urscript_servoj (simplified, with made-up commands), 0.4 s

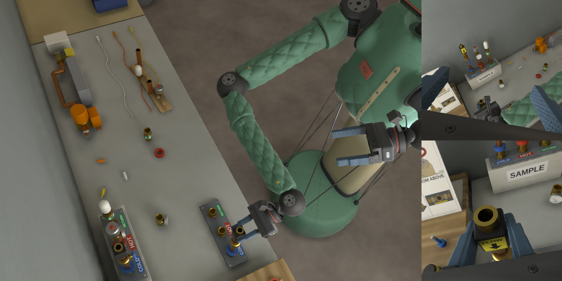R joints 70 4 -88 94 10 -92 -90, 805 258 247, 87 -3 -49, -3 -100 -1, 36. L joints 3 110 25 144 -108 37 34, 566 260 661, 83 -42 -38, -55 -75 -38, 110. Torso joints 779. Base. Camera 1135 555 1523, -27 -44 -86, -90 43 6
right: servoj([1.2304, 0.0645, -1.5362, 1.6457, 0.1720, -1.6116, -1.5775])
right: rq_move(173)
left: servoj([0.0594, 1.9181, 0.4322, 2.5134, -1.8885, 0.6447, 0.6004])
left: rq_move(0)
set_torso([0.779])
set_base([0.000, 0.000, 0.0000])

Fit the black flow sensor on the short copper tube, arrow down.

right: servoj([1.2207, 0.0637, -1.5441, 1.6332, 0.1687, -1.6012, -1.5750])
right: rq_move(255)
left: servoj([0.0562, 1.9205, 0.4322, 2.5089, -1.8865, 0.6411, 0.5978])
set_torso([0.778])
set_base([0.000, 0.000, 0.0001])
